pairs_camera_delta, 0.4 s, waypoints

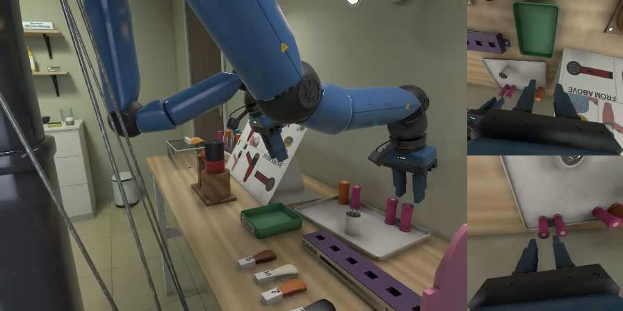R 417 89 686, 27 88 38, -51 -21 83, 32. L 120 -3 781, 39 88 26, -28 -16 95, 37. Base. Camera 377, -3 -96 -26

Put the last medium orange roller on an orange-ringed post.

R: position x=+0 y=+8 z=+0 | L: position x=+0 y=+0 z=+0 | base forward=+0 left=+0 turn_left=+0.0
